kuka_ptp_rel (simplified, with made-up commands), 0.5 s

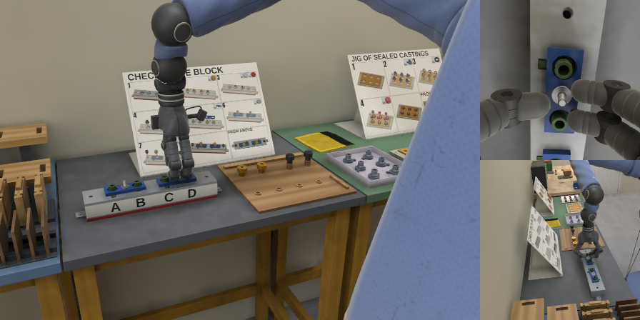R joints 111 18 -115 102 -68 16 16, 741 2 69, -1 1 -100, -92 38 1, 16, tips 0 -20 159, 15 19 161, -15 18 160. Torso joints 639. Camera -52 579 520, 65 -65 -39, -71 -70 0

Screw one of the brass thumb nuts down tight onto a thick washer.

PTP_REL {A1 1.75, A2 0.27, A3 1.18, A4 0.19, A5 -1.42, A6 1.69, A7 -0.06}
GRIP(17.1)
